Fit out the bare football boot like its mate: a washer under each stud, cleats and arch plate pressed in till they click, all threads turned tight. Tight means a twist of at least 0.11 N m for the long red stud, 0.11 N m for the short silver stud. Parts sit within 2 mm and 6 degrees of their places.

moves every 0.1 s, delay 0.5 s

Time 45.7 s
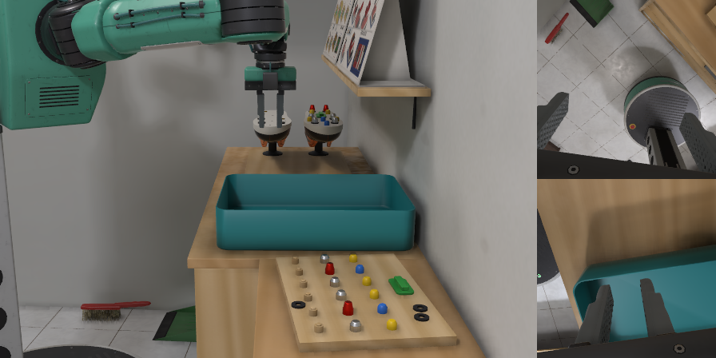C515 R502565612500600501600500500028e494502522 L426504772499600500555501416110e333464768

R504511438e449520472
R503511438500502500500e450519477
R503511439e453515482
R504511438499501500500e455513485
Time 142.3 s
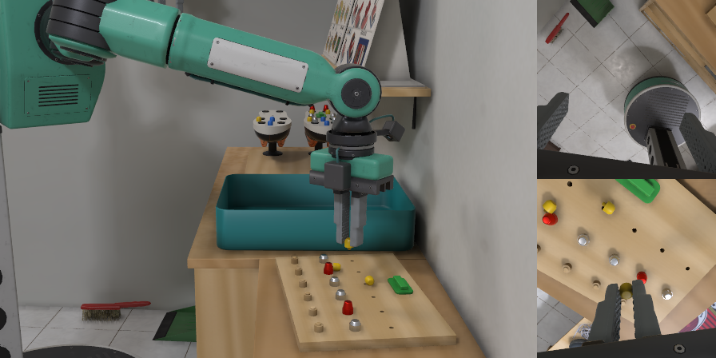C515 R529583480501600500578499437013e438504481 L426504772499600500555501416110e333464768

R475493561501497500500e505501501
R479493562e513503502
R482492563501498501500e522506503
R486492564501497501500e533510506
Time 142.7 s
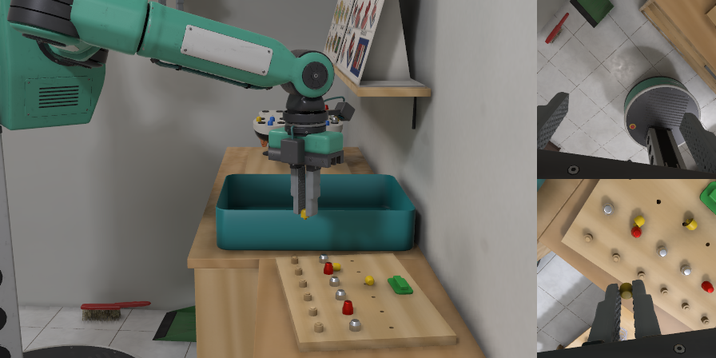C515 R514580505501600500580499440013e427499479 L426504772499600500555501416110e334464768

R491493564501497501500e542512509
R495493564501498501500e551515515
R498493563500498500500e556519520
R501492563500497500500
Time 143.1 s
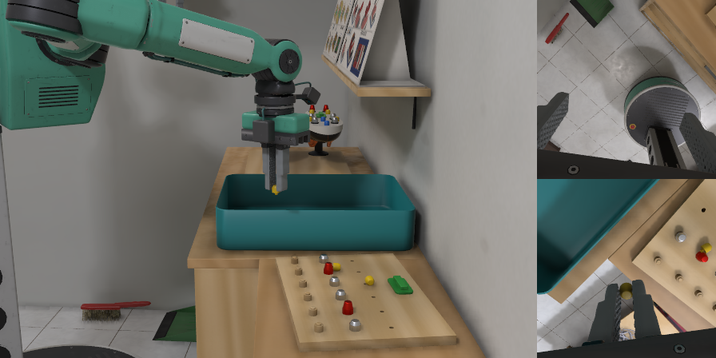C515 R504577531501600500582499443013e428499479 L426504772499600500555501416110e334464768

R503492564501497500500
R504493564501498500500
R505492563500498500500
R506492563500497500500
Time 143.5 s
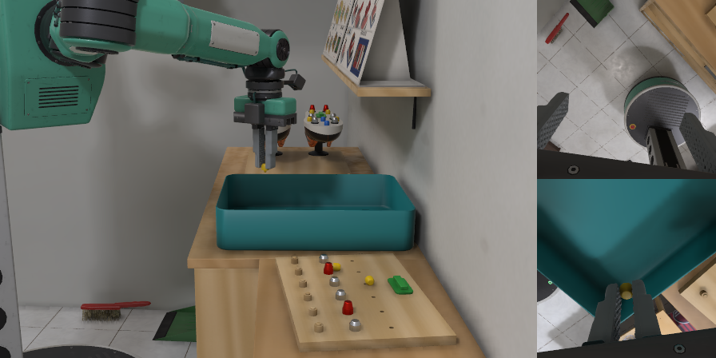C515 R499573563500600500584500446013e453507486 L426504772499600500555501416110e334464768

R506492563501497500500e549513557
R506492562501498500500
R506492562500498500500
R505493563500497500500
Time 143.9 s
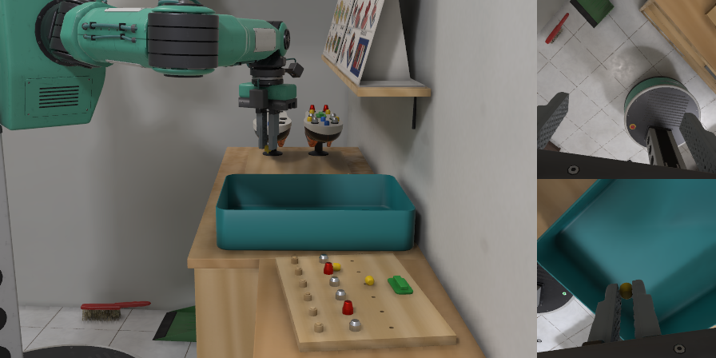C515 R501570591500600500586500450013e479517504 L426504772499600500555501416110e333464768

R505492563501497499500
R506492563501498499500
R506492562500498500500
R506492562500497500500e512495564
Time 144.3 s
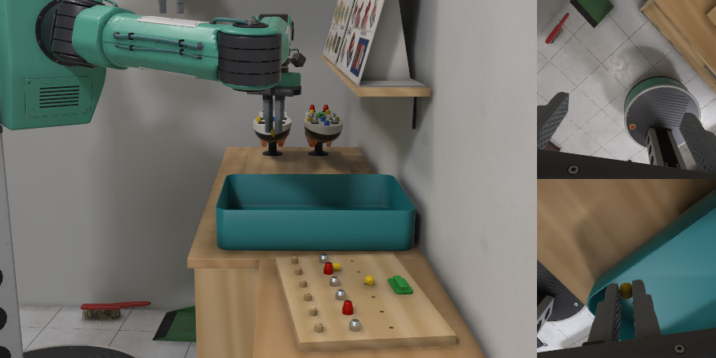C515 R503567615500600500588500453013e495521523 L426504772499600500555501416110e333464768

R506492561501497499500
R506492561501498499500
R506494560501498500500
R506501553501497500500
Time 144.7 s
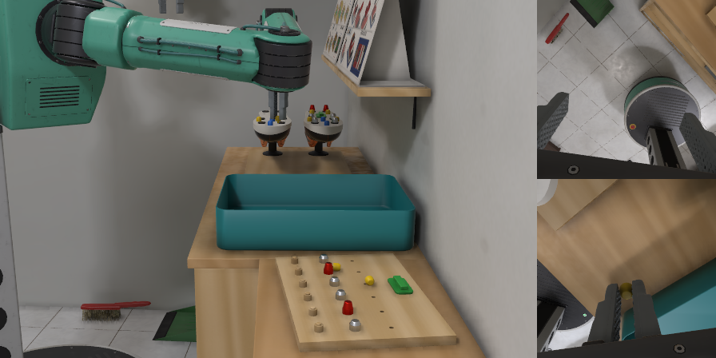C515 R506563644500600499590500456013e507524552 L426504772499600500555501416110e333464768

R506508543501497499500
R504515524
R501518507501499499500
R501512498
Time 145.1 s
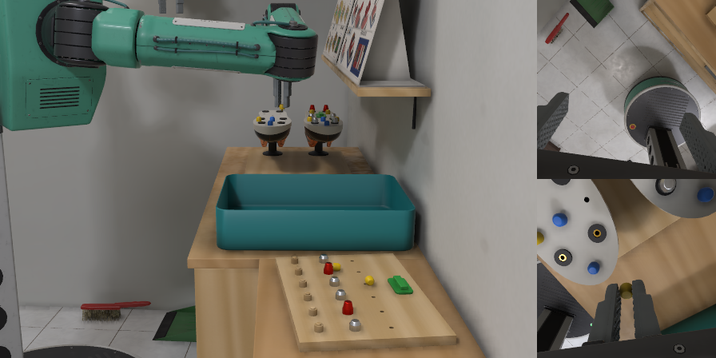C515 R509560675499600499592500460013e510521587 L426504772499600500555501416110e333464768

hold
R500500498
hold
hold
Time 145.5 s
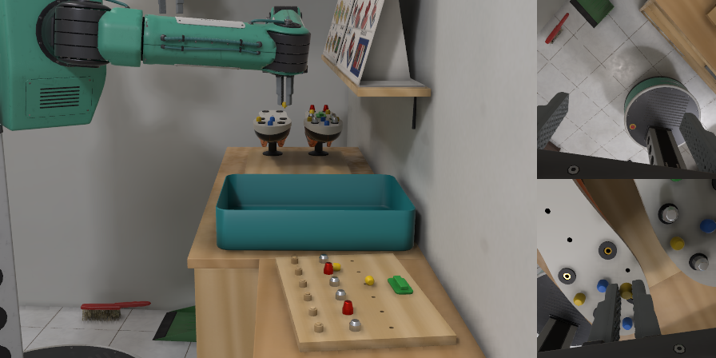C515 R510565692500600499593500463013e508523599 L426504773499600500555501416110e333464768

hold
hold
R501500497
R501500497
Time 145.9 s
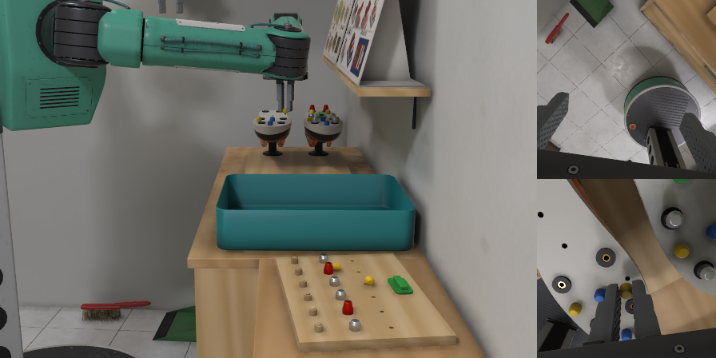C515 R511567691500600500593500463013e508523599 L426504772499600500555501416110e333464768

hold
hold
R499505498
R499511499
R500511499
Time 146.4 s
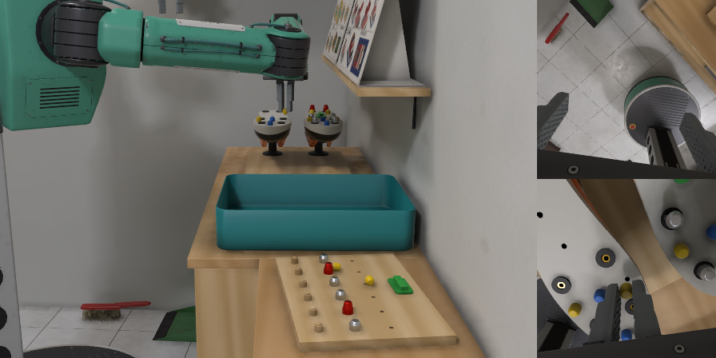C515 R511567691500600500593500463013e508523598 L426504773499600500555501416110e333464768

R500508499
R499509498
R499512498
R499514498
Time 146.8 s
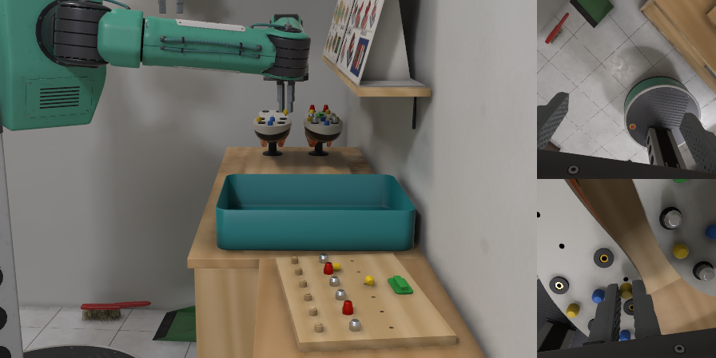C515 R511569691500600500593500463013e508525598 L426504773499600500555501416110e333464768

R499516498
R499516498
R499515497
R499508497
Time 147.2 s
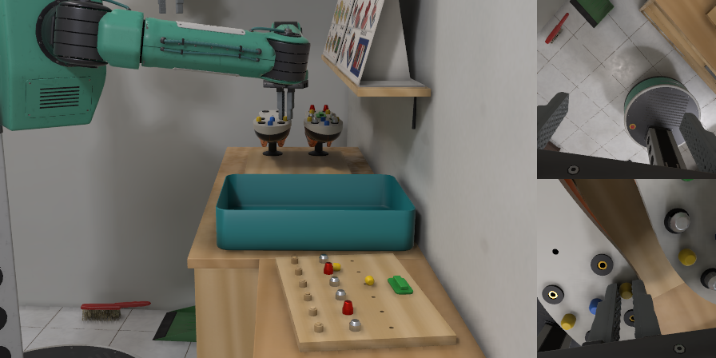C515 R511572691500600500593500463013e508526598 L425504773499600500555501416110e333464768

R499502497
R499500497
hold
hold
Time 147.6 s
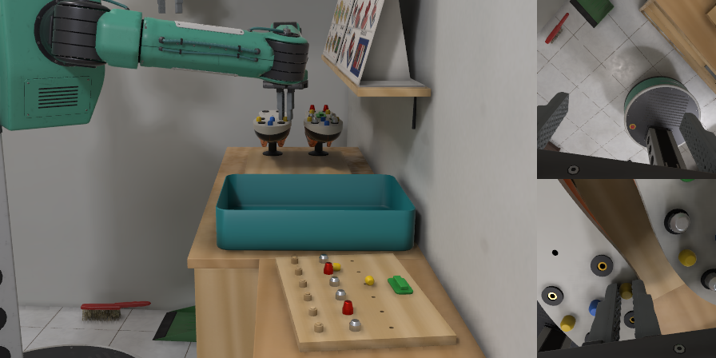C515 R511572691501600501593499463013e508526598 L425504772499600500555501416110e333464768

hold
hold
R499499498
hold
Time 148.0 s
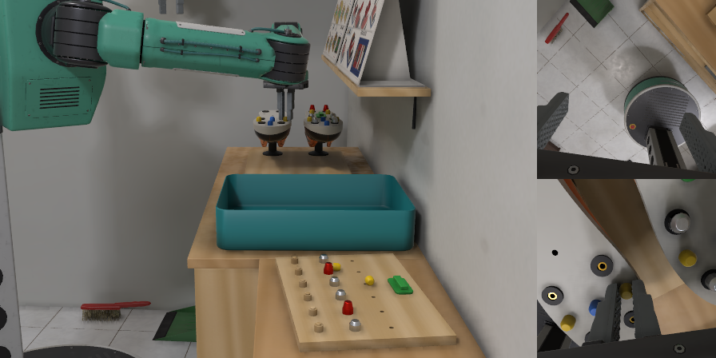C515 R511572691500600500593500463013e508526598 L426504773499600500555501416110e333464768

hold
R499489497
R499480497
R499478497
hold
R500500499
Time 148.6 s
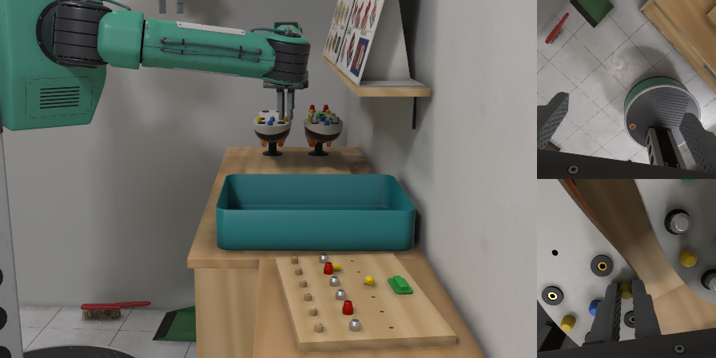C515 R511572691500600500593500463013e508526598 L426504773499600500555501416110e333464768

hold
hold
hold
hold
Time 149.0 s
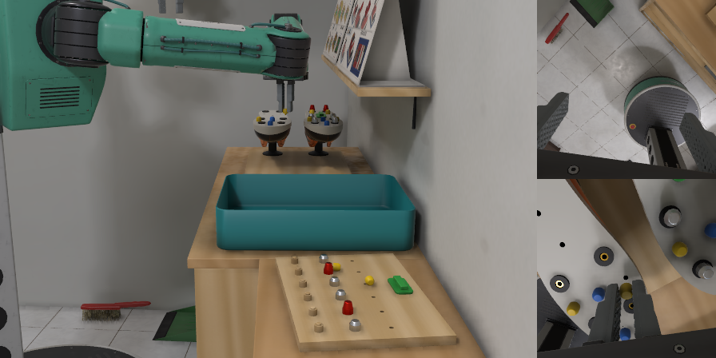C515 R511566691500600500593500463013e508523598 L425504772499600500555501416110e333464768

R499499499
hold
hold
hold
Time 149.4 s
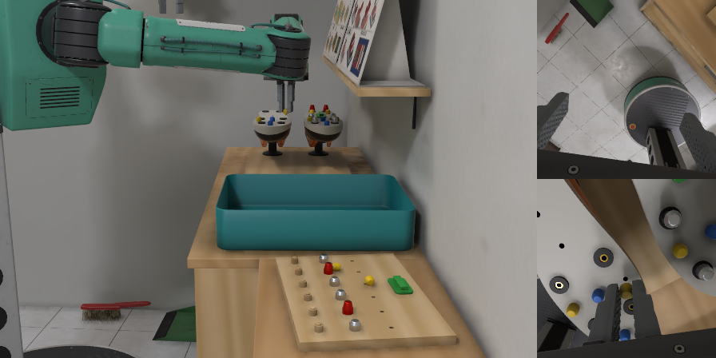C515 R511567691500600499593500463013e508523598 L426504773499600500555501416110e333464768

R499505499
R499511499
R500511499
R500508499
R500510498
R499514498
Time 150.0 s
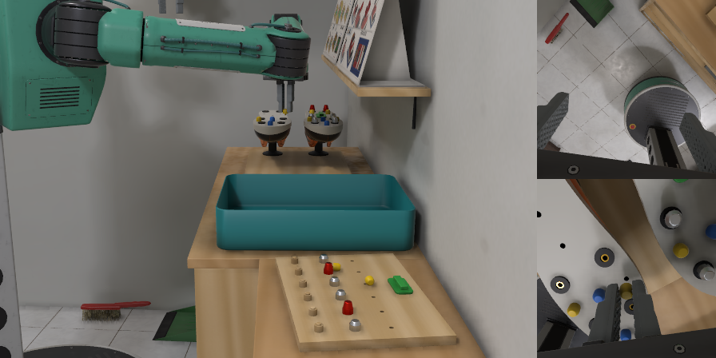C515 R511567691500600500593500463013e508524598 L426504773499600500555501416110e333464768

R499515498
R499518498
R499519498
R499516498
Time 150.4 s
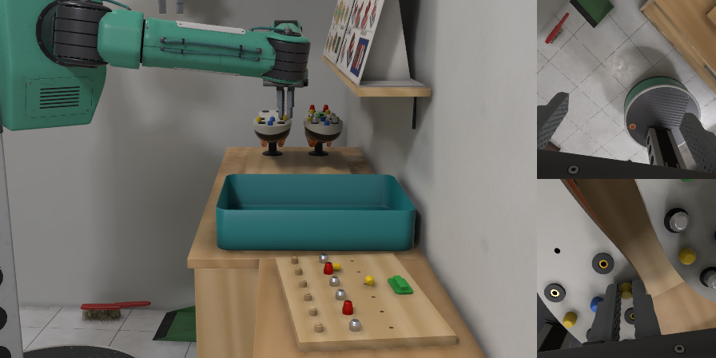C515 R511572691500600500593500463013e508526598 L426504773499600500555501416110e333464768

R499507498
R499498498
R499497498
hold
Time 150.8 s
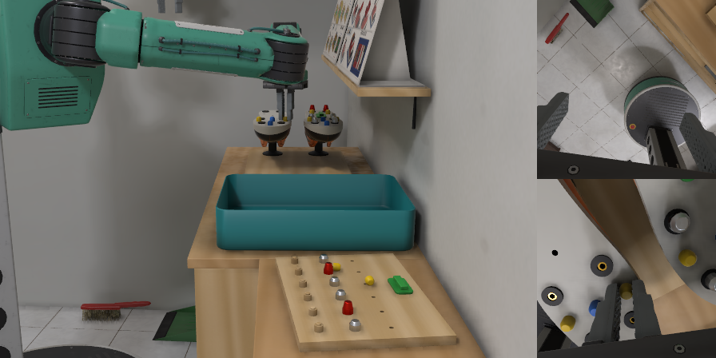C515 R511572691501600501593499463013e508526598 L425504772500600500555501416110e333464768

hold
hold
R499499498
hold
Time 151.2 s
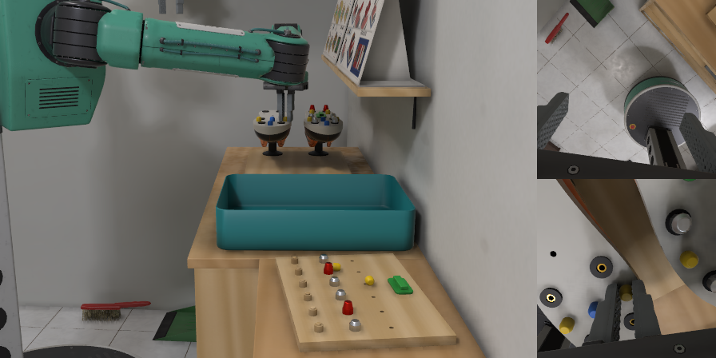C515 R511573691500600499593500463013e508526598 L426505773499600500555501416110e333464768

hold
hold
R500499499500500500500
hold
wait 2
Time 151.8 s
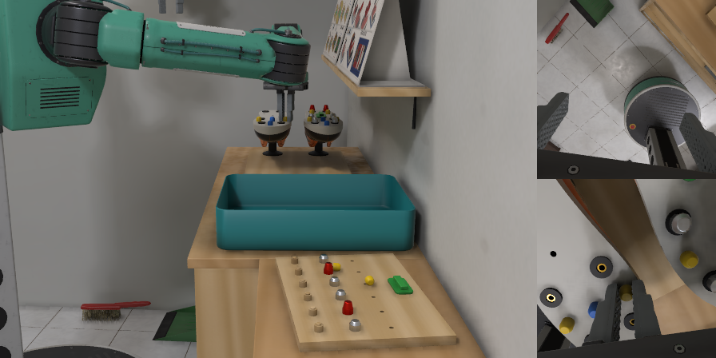C515 R511573691500600500593500463013e508526598 L426504773499600500555501416110e333464768

R500499498500500500510
hold
hold
R499499499
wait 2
R499497498500500500503
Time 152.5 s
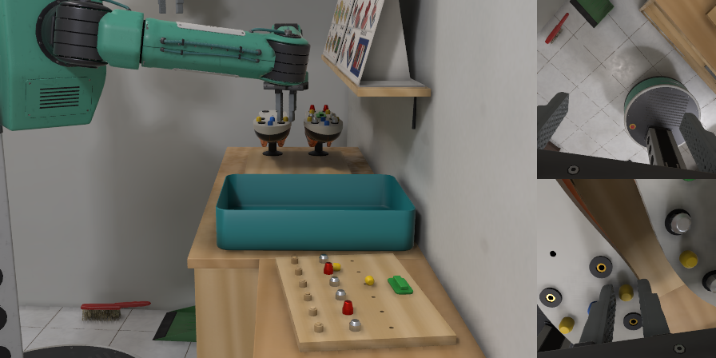C515 R511573691500600500593500463023e508526598 L426504773499600500555501416110e333464768

R499485498
R499472495500501501500
R497469480500506500500
R495474463500513500500
R493484449500518500500
R492495440500521500500
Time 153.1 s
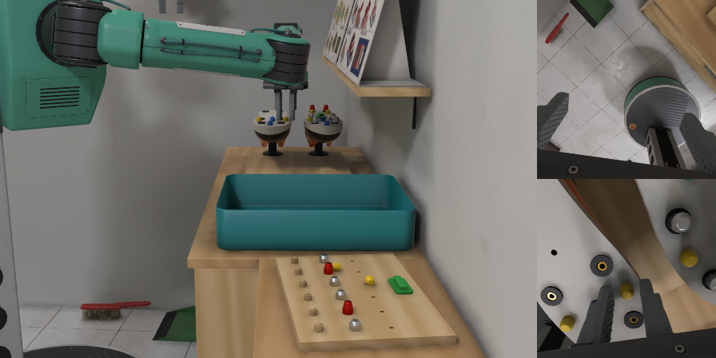C515 R511570691500600500593500463026e508525598 L426504773499600500555501416110e333464768

R492502437500522501500
R492505436500522501500
R491506437500522500500
R491505437500522500500
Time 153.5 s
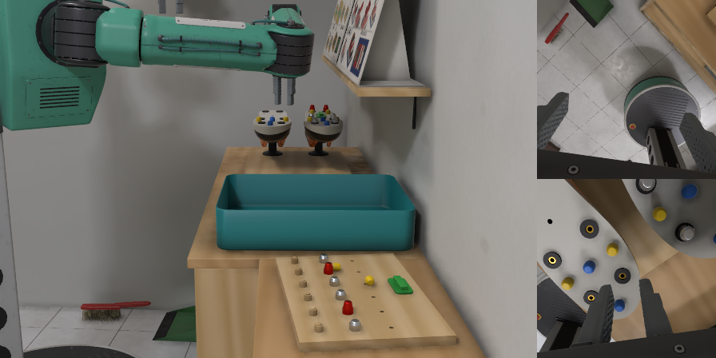C515 R509560677500600500585500448026e510521585 L426504773499600500555500416110e333464768

R491506437499522501500
R491506437499522501500
R491506437500522500500
R491506437500523500500
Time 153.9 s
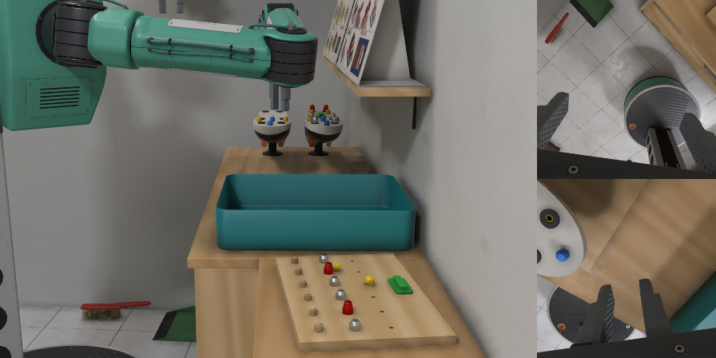C515 R506561650500600501563500422026e508523557 L426504772499600500555501416110e333464768

R491506438500522501500
R491505437499522501500
R492505437499522500500
R494506438500521500500
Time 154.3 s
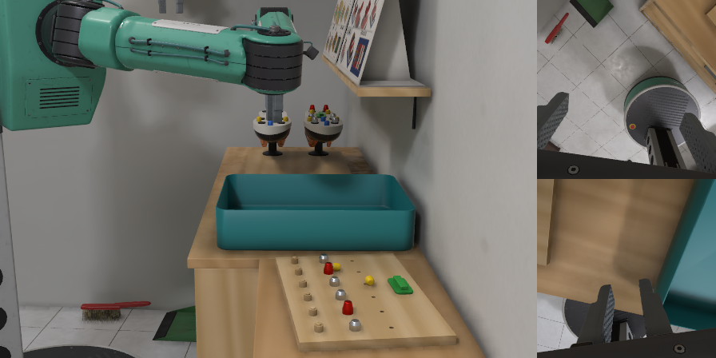C515 R502564622500600501534500406026e498523529 L426504772499600500555501416110e333464768

R498507438500522500500
R501507439499522500500
R505508439499522500500e449482473
R509509440500521500500e453487479
